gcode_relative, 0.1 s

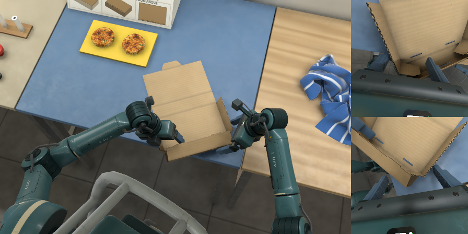R 521 -114 47, -5 51 -86, 97 -16 -15, 108. L 458 66 35, 6 -34 -94, 12 -93 35, 84. Base. Camera 67 -105 1184, 38 14 -91, 28 -96 -3

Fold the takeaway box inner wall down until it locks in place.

T1 G91 G1 X-0.3 Y0.2 Z0.0
